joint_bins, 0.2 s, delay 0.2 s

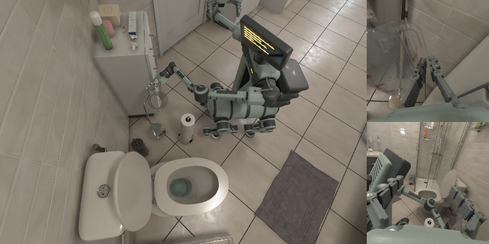R joints 74 59 -12 125 -45 58 0, 319 -83 1039, 8 99 -7, 100 -8 -4, 116. L joints 77 -11 -103 53 15 -97 -39, 747 -19 556, 77 58 -29, 63 -59 51, 9. Torso joints 48. Camera 575 661 1518, -6 -41 -91, -100 7 3

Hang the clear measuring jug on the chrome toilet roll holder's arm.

128 128 128 128 128 128 128 255 126 128 126 127 117 130 144 0 128
